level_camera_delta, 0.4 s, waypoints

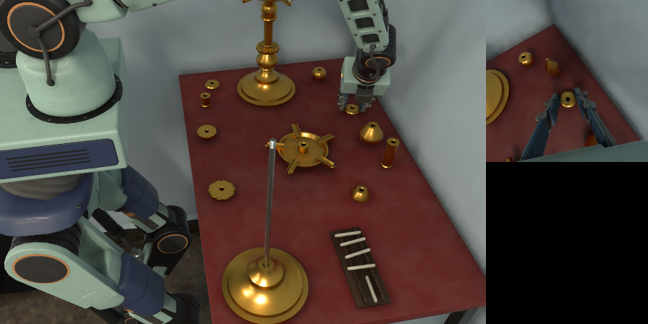R 265 721 911, 6 87 49, 99 0 -12, 36. Base. Camera 1466, 0 71 70, 100 0 0

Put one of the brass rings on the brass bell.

R470387422498514500486 B500500500
